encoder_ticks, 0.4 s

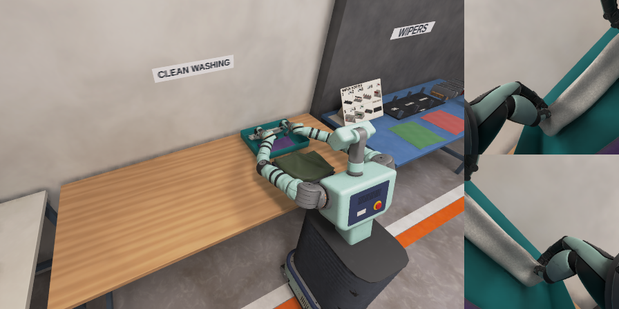R joints 88 29 -53 55 27 -53 77, 833 -95 64, 53 0 -85, 85 0 53, 2, tips 11 37 102, 14 51 105, 3 52 105. L joints 88 32 -56 58 29 -54 79, 829 106 66, 53 0 -85, -85 0 -53, 0, tips 15 -37 103, 16 -52 106, 3 -47 104. Torso joints 121. Base. Camera -368 800 1064, 70 -29 -65, -40 -92 -2
3052,2379,1441,2670,2351,1441,2920,2,11,37,102,14,51,105,3,52,105,3055,2412,1410,2704,2373,1432,2941,0,15,-37,103,16,-52,106,3,-47,104,121,0,0,2048

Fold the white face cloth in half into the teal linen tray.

3026,2400,1460,2744,2446,1347,2901,0,16,58,90,16,33,97,4,43,101,3031,2435,1425,2774,2469,1346,2923,0,16,-60,91,17,-30,96,4,-40,101,121,0,0,2048
